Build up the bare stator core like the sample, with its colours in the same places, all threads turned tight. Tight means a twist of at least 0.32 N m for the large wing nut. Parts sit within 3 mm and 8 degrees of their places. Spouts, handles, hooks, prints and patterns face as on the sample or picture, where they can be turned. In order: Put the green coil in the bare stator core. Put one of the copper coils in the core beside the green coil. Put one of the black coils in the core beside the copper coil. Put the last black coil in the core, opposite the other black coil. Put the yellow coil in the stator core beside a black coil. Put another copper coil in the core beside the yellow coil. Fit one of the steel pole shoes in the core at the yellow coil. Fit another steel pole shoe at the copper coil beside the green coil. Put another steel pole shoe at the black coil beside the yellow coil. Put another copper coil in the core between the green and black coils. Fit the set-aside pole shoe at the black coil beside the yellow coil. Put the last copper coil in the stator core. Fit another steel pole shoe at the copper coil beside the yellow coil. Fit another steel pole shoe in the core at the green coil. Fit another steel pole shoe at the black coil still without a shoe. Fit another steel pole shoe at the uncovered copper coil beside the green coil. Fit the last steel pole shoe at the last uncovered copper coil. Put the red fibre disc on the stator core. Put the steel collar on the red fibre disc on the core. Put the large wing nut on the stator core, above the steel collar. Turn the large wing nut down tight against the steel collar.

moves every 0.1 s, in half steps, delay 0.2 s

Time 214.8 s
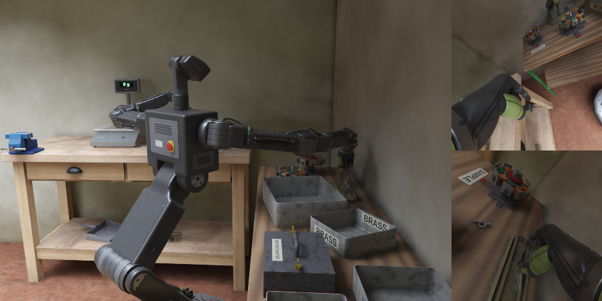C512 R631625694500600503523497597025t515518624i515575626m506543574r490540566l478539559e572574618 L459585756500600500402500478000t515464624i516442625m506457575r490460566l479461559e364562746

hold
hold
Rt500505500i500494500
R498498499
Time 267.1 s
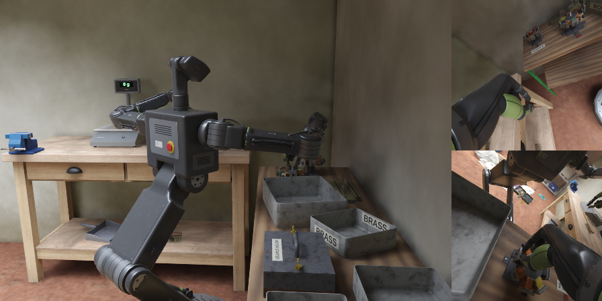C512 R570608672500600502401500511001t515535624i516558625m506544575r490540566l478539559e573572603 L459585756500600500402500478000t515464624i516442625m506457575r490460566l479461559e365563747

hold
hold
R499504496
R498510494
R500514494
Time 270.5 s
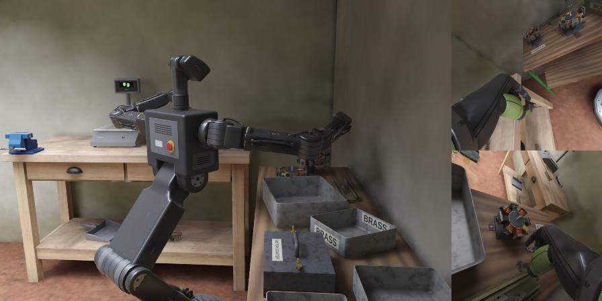C512 R602606676510599511433498574026t515518624i515575625m506544575r490540566l478539559e572571597 L460585756500600500402500478000t515464624i516442625m506457575r490460566l479461559e365562746

R555512509504536493500
R554514507504536493500
R555518509502536493500e500500506
R552522507502536493500e503500510
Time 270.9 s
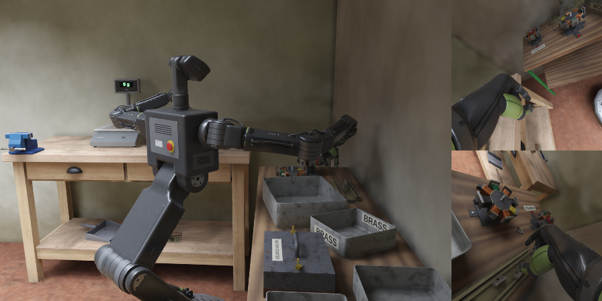C512 R615608677516598511455498589026t515518624i515575625m506544575r490540566l478539559e572572597 L460585756500600500402500478000t515464624i516442625m506457575r490460566l479461559e365562746

R548528508502536493500e500506508
R543536506502532493500
R528534504502524493500
R515530502501516496500
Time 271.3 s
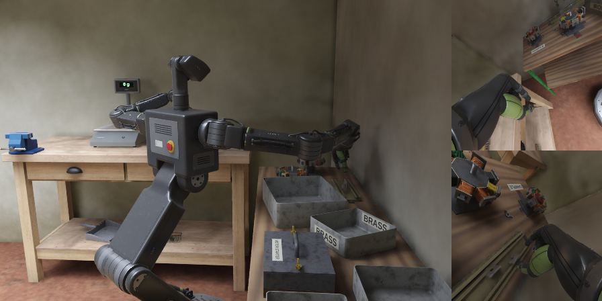C512 R628614679522597507481498598026t515518624i515575625m506544575r490540566l478539559e572573600 L460585756500600500402500478000t515464624i516442625m506457575r490460566l479461559e365562746

R504516499
hold
hold
hold
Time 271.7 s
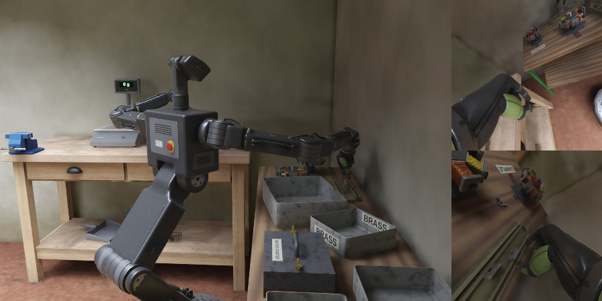C512 R632620680525597504494497600026t515518624i515575625m506544575r490540566l478539559e572575600 L460585756500600500402500478000t515464624i516442625m506457575r490460566l479461559e365562746

R499508498
R499520498500498500500
R498526499
R498526499499498498500
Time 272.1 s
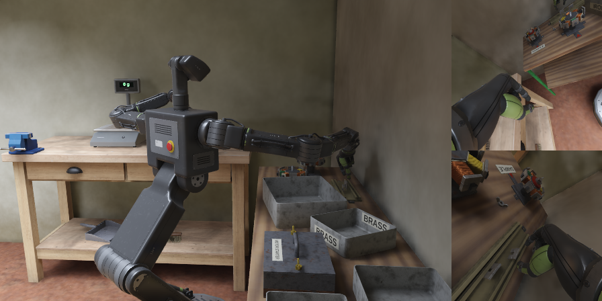C512 R632620680526597504494497600026t515518624i515575625m506544575r490540566l478539559e572575600 L459585756500600500402500478000t515464624i516442625m506457575r490460566l479461559e365562746

R498522499
R498516499
R498508501
hold
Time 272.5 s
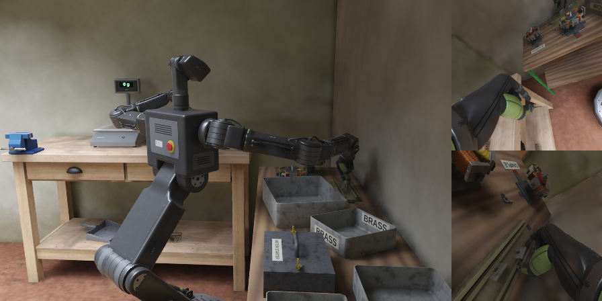C512 R632627680526596504493498600026t515518624i515575625m506544575r490540566l478539559e572578601 L460585756500600500402500478000t515464624i516442625m506457575r490460566l479461559e365562746

hold
Rt500506500i500496500
hold
Rt500506500i500496500
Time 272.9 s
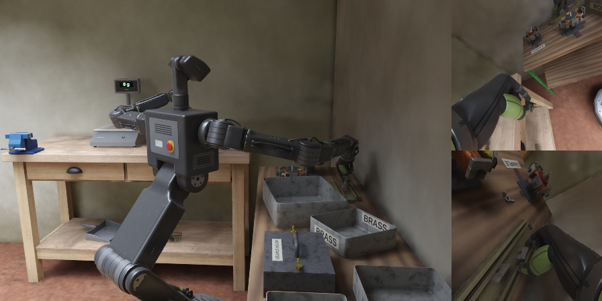C512 R632628680526596504493498600025t515519624i515574625m506544575r490540566l478539559e571579601 L460585756500600500402500478000t515464624i516442625m506457575r490460566l479461559e365562746

Rt500505500i500496500
Rt500504500i500496500
Rt500500499i499500500
Rt500505499i500495499m500500499r500500499
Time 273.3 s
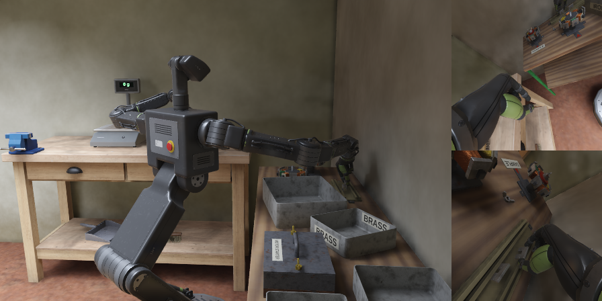C512 R632628680526596504493498600017t515525625i515570625m506544575r490540566l478539559e571579601 L460585756500600500402500478000t515464624i516442625m506457575r490460566l479461559e365562746

Rt501512497i501489497m500500497r500500497l501500497
Rt501516496i502485496
Rm500500497r500500497
Ri502485496m500500497r500500497l501500498
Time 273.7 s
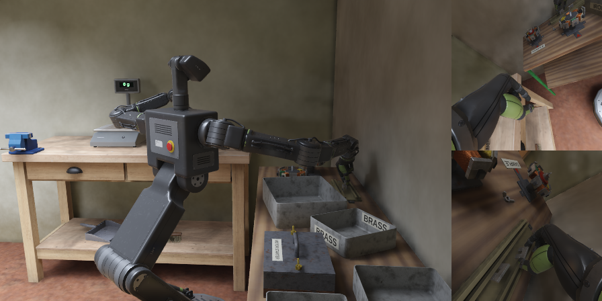C512 R632628680526596504493498600014t515527624i515569625m506544573r490540565l479539558e571579601 L460585756500600500402500478000t515464624i516442625m506457575r490460566l479461559e365562746

Rm500500497r500500497l501501498
Rm500500497r500500497l500500498
R499496498m500500497r500500497l500500498
R499486498
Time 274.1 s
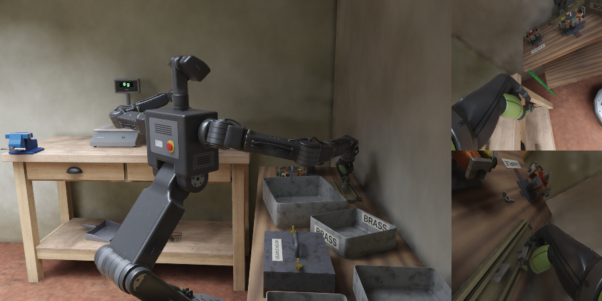C512 R632628680526596504493498600014t515527624i515569625m506544569r490540561l479540555e571579601 L460585756500600500402500478000t515464624i516442625m506457575r490460566l479461559e365562746

R499472498m500500497r500501497l500501498
R495456497500498500500
R485444498501496498500m500500497
R461438495502490493500m500501498r500501499l500501499e501472462
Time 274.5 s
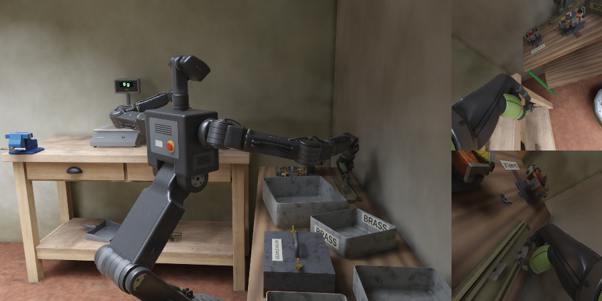C512 R632626680526596504493498600014t515527624i515569625m506544566r490540558l479540553e572578601 L460585756500600500402500478000t515464624i516442625m506457575r490460566l479461559e365562746

R435436492502484491500
R416446492501480489500
R407460490501480489500r499501499
R403470489503480489500
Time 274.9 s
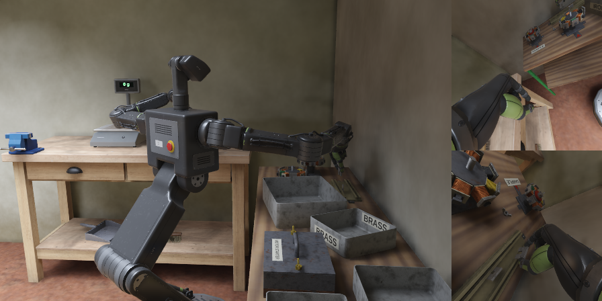C512 R622611679531595508483497599014t515527624i515569625m506545563r490541557l478541551e571572592 L460585756500600500402500478000t515464624i516442625m506457575r490460566l479461559e365562746

R401476490503478489500
R401482490503478489500
R402486492505478490500
R399490491505478490500
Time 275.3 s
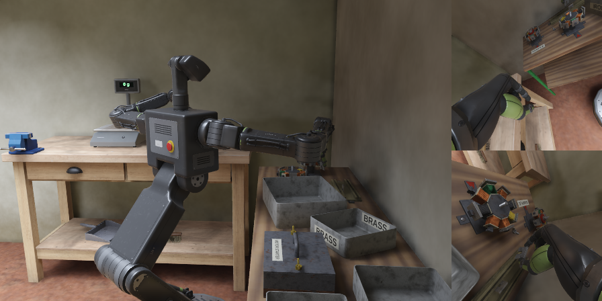C512 R601605677539591515468499595014t515527624i515569625m506545563r490542556l478541551e568570580 L459585756500600500402500478000t515464624i516442625m506457575r490460566l479461559e365562746

R399494491505476490500
R399498491507476489500
R401504490507478489500
R407512490507478489500
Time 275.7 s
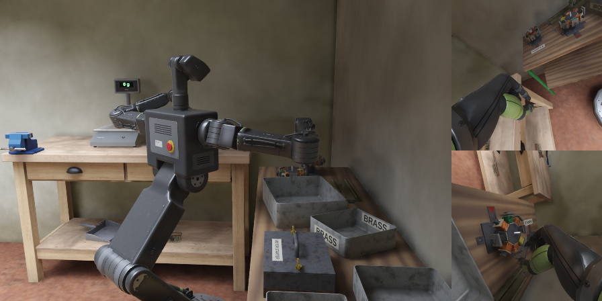C512 R579603676543586525452499588014t515527624i515569625m506545563r490542556l478541551e564569571 L459585756500600500402500478000t515464624i516442625m506457575r490460566l479461559e365562746

R416520492508480491500
R442524494505484494500
R472524496503490497500
R489514499
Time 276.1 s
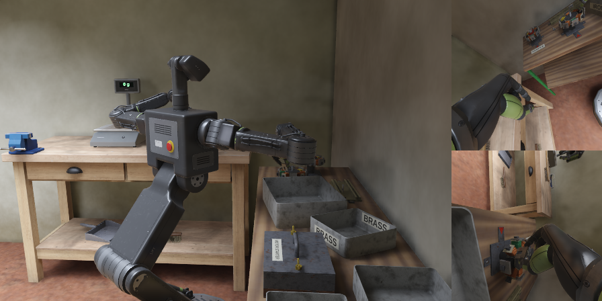C512 R560607675546581537439498579014t515527624i515569625m506545563r490542556l478541551e560568565 L459585756500600500402500478000t515464624i516442625m506457575r490460566l479461559e365562746

hold
hold
hold
hold
hold
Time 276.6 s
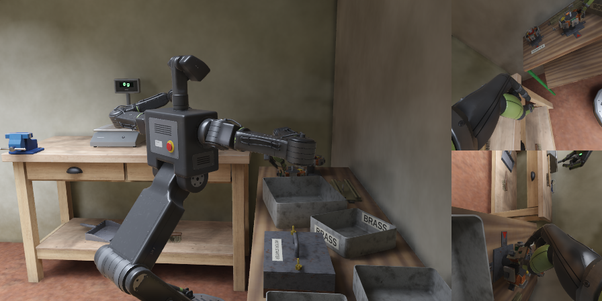C512 R558609675545580539437498577014t515527624i515569625m506545563r490542556l478541551e559569564 L459585756500600500402500478000t515464624i516442625m506457575r490460566l479461559e365562746

R502500499
R502500501
hold
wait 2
R501502498502498499500
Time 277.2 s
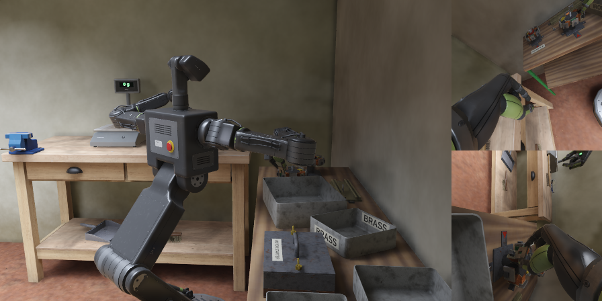C512 R558610675545580539437498578014t515527624i515569625m506545563r490542556l478541551e559569564 L459585756500600500402500478000t515464624i516442625m506457575r490460566l479461559e365562746

R503506497
R503508497501498498500
R503508497
R501506498502500499500
R499504498
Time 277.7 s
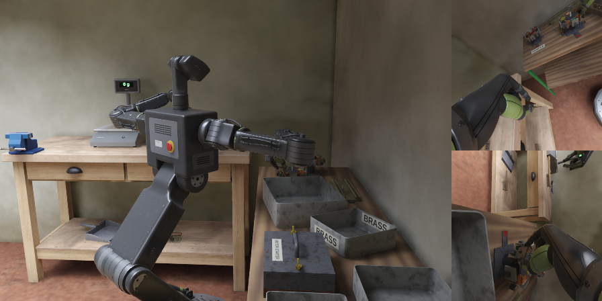C512 R558611675545580540436498577014t515527624i515569625m506545563r490542556l478541551e559569563 L459585756500600500402500478000t515464624i516442625m506457575r490460566l479461559e365562746

R498502499
R499502498499500502500
R502502501492500509500
R507500504486500517500
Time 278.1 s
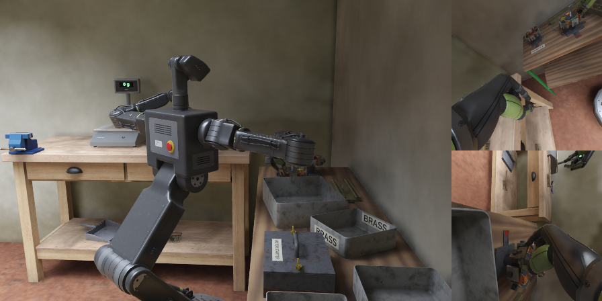C512 R559612674546579541436498577014t515527624i515569625m506545563r490542556l478541551e559569563 L459585756500600500402500478000t515464624i516442625m506457575r490460566l479461559e365562746

R511500507482500522500e521502534
R511500509478500525500e524498539
R513504509476500526500e524506545
R512508507478498525500e520510540
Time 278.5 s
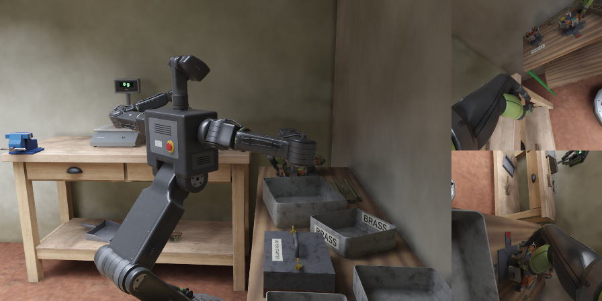C512 R559612675536587533436497577014t515527624i515569625m506545563r490542556l478541551e561569567 L459585756500600500402500478000t515464624i516442625m506457575r490460566l479461559e365562746

R507508502486498517500
R502508499493500506500
R501508498
hold
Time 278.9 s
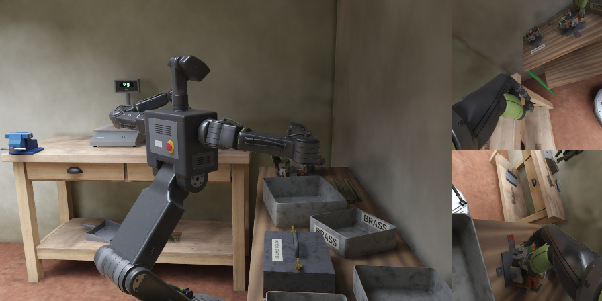C512 R561613676521595521436497576014t513527624i515569625m506545563r490542556l478541551e565570574 L459585756500600500402500478000t515464624i516442625m506457575r490460566l479461559e365562746

R501510498t504518495i503481495r500501500
R503516497t505531488i505469488m500500501r500501501
R503524497t507539482i507461482r500501500
R503530497t507539482i506461481
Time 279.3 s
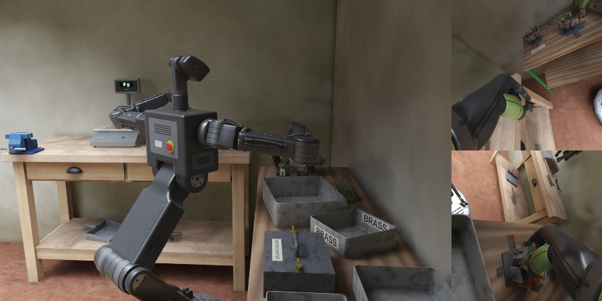C512 R560613676521596521436497577014t513527624i515569625m506545563r490542556l478541551e565570575 L459585756500600500402500478000t515464624i516442625m506457575r490460566l479461559e365562746

R501532496m500500499
Rt508538482
R503528497
hold
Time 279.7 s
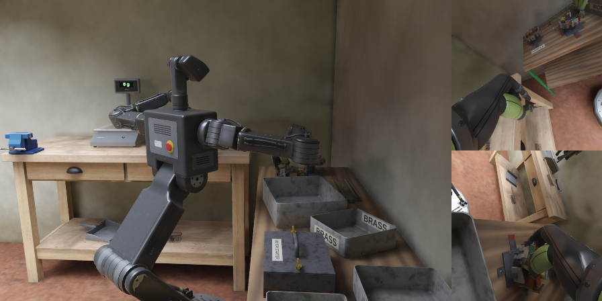C512 R561614676521595522436497577012t511529623i516569625m506545564r490543556l478541551e565571574 L459585756500600500402500478000t515464624i516442625m506457575r490460566l479461559e365562746

hold
R503518497t509536484i506462483
R501512498t507526490i504471490
R502508499t502509498i501490498
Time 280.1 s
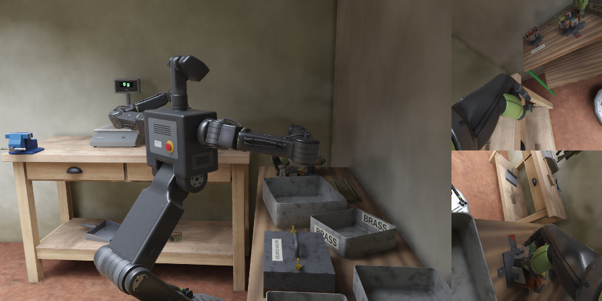C512 R560614676521595522436497577012t510530623i516569625m506545563r490543556l478541551e565571574 L459585756500600500402500478000t515464624i516442625m506457575r490460566l479461559e365562746

R502502499t500499500i500501500
Rt499497500i499503500
R500502500t500496500i500504500
R500498500497500503500
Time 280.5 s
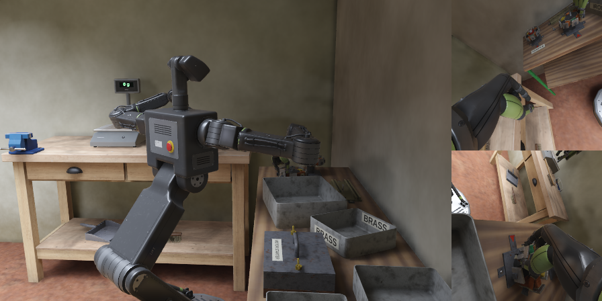C512 R560614676520596521436497577014t510528623i516571625m506545563r490543556l478541551e565571575 L459585756500600500402500478000t515464624i516442625m506457575r490460566l479461559e365562746

R501490502493500506500t500496500i500501500m500500501r500500501l500500501
R504484505489500512500t503495501i500498500m500499505r500499502
R504480507484502517500t505504501i499495500m500499511r500497510l501498508
R504476507483502520500t504511501i499489500r500498509
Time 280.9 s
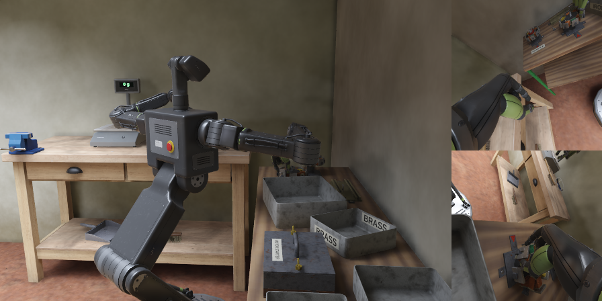C512 R560613676518597518436498577020t510524623i516574625m506545563r490543557l478541551e566571576 L459585756500600500402500478000t515464624i516442625m506457575r490460566l479461559e365562746

R504476507483500520500i500489500m500500506r500499506
R502482506488500514500t501503499i501497499
R501488502492500509500t501505498i501496498m500500499r500500498l500500499
Rt501508498i501492498m500500497r500500497l500500498
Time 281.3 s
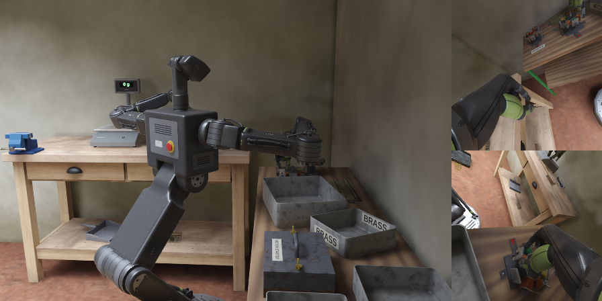C512 R561610677506600508437498577012t514528625i515567626m506543573r490540566l479539559e569571584 L459585756500600500402500478000t515464624i516442625m506457575r490460566l479461559e365562746

R499496498t500501501i499499501m500500501r500500501l500500501
R498498499500500500500t500500502i500501502m500500502r500500502
Rt500499501i500500501
Rt501509497i501491497m500500499r500500499l500500499
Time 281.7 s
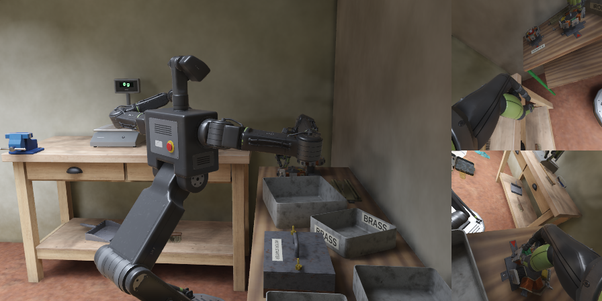C512 R561608678500600502437498577000t515536623i516559624m506543573r490540564l479539558e570571586 L459585756500600500402500478000t515464624i516442625m506457575r490460566l479461559e365562746

Rt500501500i500498500m499500500r501500500l501500500
Rt500506498i500495498m500500499r500500499l501500499
Rt501511496i502490496m500500497r500500497l500500497
Rt500496501i500502501m500500501r500500501l500500501
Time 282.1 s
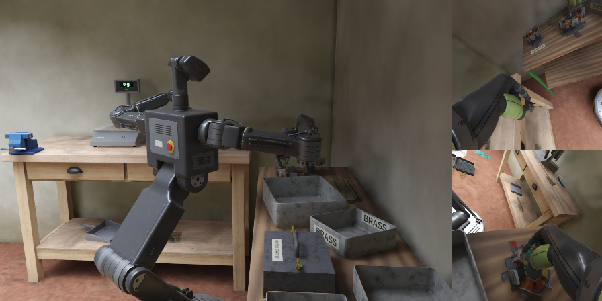C512 R561608678500600502437498577000t516539623i516556624m506543574r490540566l479539559e570571586 L459585756500600500402500478000t515464624i516442625m506457575r490460566l479461559e365562746

Rt499493502
Ri499505502m500500502r500500502l500500502
hold
hold
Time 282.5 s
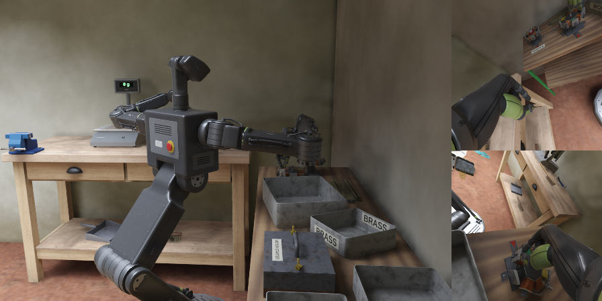C512 R561608678500600502437498577000t515537624i516557625m506543574r490540566l479539559e570571586 L459585756500600500402500478000t515464624i516442625m506457575r490460566l479461559e365562746

R498504494
R498512492
R502514493
R505516494
R505524494
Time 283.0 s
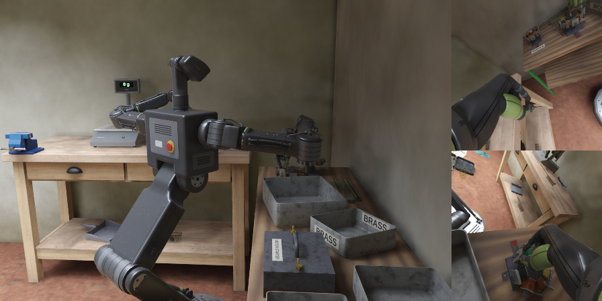C512 R560609677500600503437498577001t515535624i516559625m506543575r490540566l479539560e570571586 L459585756500600500402500478000t515464624i516442625m506457575r490460566l479461559e365562746

R505532496
R505538496
R507544496
R507548496
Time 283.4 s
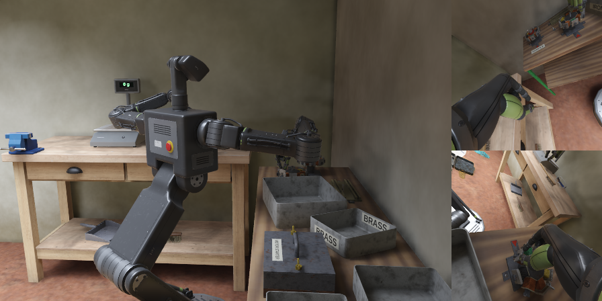C512 R560609677500600504437497577001t515535624i516558625m506543575r490540566l479539560e569571585 L459585756500600500402500478000t515464624i516442625m506457575r490460566l479461559e365562746

R507548496t499500501i499501501
hold
Rt498499501i499501501
Ri499502501
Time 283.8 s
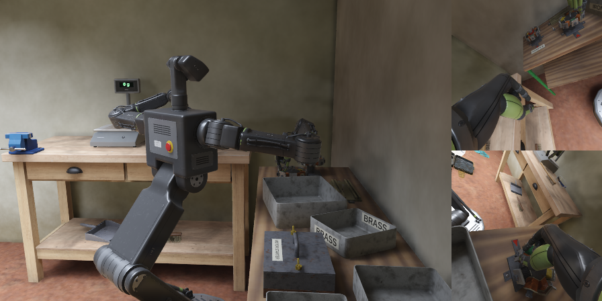C512 R561612677500600504437497577001t516535624i516558625m506543575r490540566l479539560e569572585 L459585756500600500402500478000t515464624i516442625m506457575r490460566l479461559e365562747

Rt498498500
hold
R505526496i499503500
R503518497
R501510498i499503501
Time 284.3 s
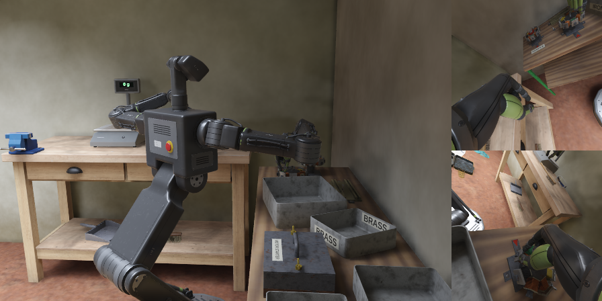C512 R561612677500600504437497577000t516535624i516557626m506543575r490540566l479539560e569572585 L459585756500600500402500478000t515464624i516442625m506457575r490460566l479461559e365562747

R499500498t497497501i499503501e501490498
R499488498
R506474498500504500500
R532466495500516500500t501501500i500499500
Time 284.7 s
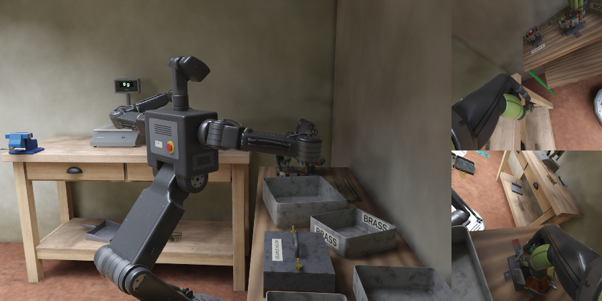C512 R561612677500600503437498577002t514534625i516560626m506543575r490540566l479539560e569571585 L459585756500600500402500478000t515464624i516442625m506457575r490460566l479461559e365563747

R561466488500526500500t502497499i500503499
R585476483500532500500t502485499i500515499
R599488481500536500500
R603498482500538500500t500490500
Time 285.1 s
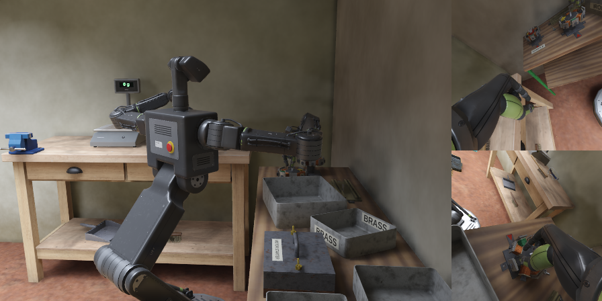C512 R570605675500600503448498585006t514532625i516562625m506543575r490540566l479539560e569569583 L459585756500600500402500478000t515464624i516442625m506457575r490460566l479461559e365563747

R605504481500538500500
R604508479499538498500
R603514482499536498500e502498508
R601520482499536498500e504498513
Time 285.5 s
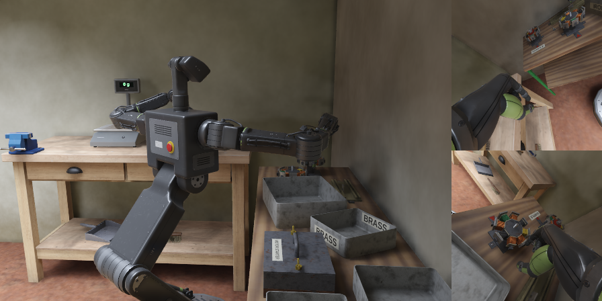C512 R590605672499600503471497596025t515519624i515575625m506543575r490540566l479539560e568569581 L459585756500600500402500478000t515464624i516442625m506457575r490460566l479461559e365563747

R599528483499536498500e505502517
R593540483500536500500
R581546486499532498500
R552544491499522498500
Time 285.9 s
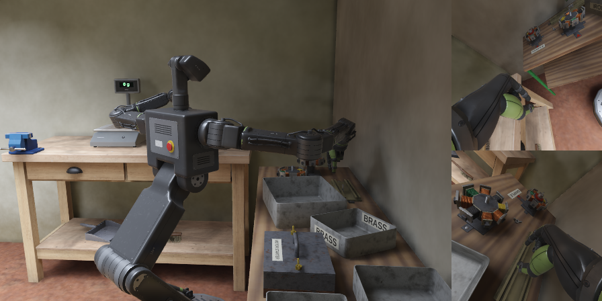C512 R615611667500600502502498600026t515518624i515575625m506543575r490540566l479539560e569569584 L459585756500600500402500478000t515464624i516442625m506457575r490460566l479461559e365562746

R522536496501512498500
R504520499501504498500
hold
R498498501
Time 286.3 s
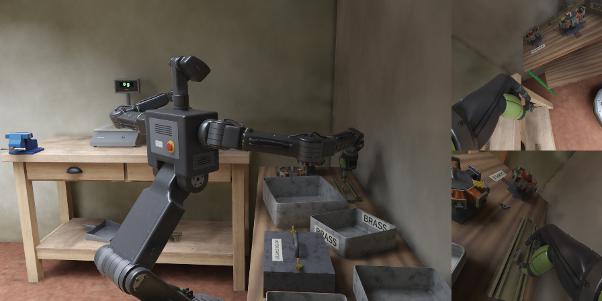C512 R625619665500600503516498599026t515518624i515575625m506543575r490540566l479539560e570572588 L460585756500600500402500478000t515464624i516442625m506457575r490460566l479461559e365562746

hold
hold
R498506499
R498516499501498502500
R499524498
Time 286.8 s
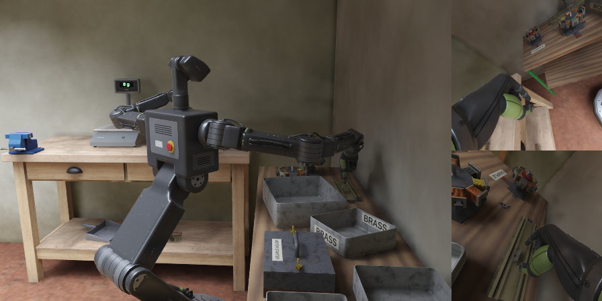C512 R625620665500600503516497599026t515518624i515575625m506543575r490540566l479539560e570572588 L460585756500600500402500478000t515464624i516442625m506457575r490460566l479461559e365562746

R499528498501500502500
R498524499
R498516501
R498506501
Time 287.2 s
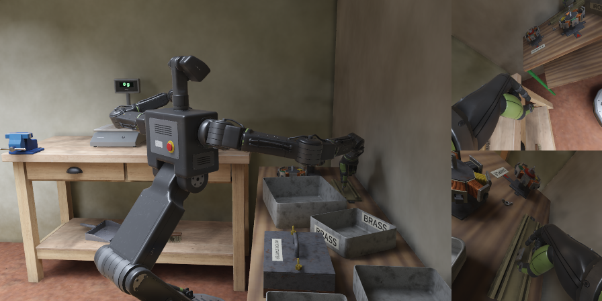C512 R626626665499600503515497599026t515518624i515575625m506543575r490540566l479539560e570575589 L460585756500600500402500478000t515464624i516442625m506457575r490460566l479461559e365562746

hold
R498498499t500506500i499496500
hold
Rt500506500i500496500
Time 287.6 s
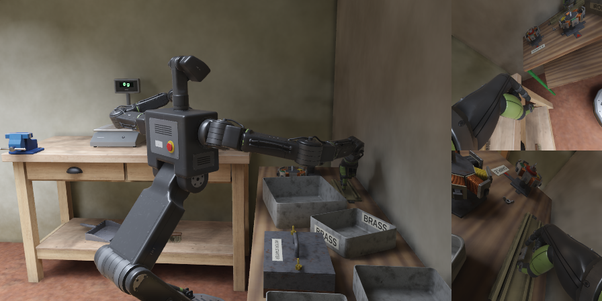C512 R625628665499600503516497599026t515518624i515575625m506543575r490540566l479539560e570576589 L460585756500600500402500478000t515464624i516442625m506457575r490460566l479461559e365562746

Rt500505500i500495500
Rt500504500
Rt500499500i500495500
Rt501505499i501495499m500500499r500500499l500500499
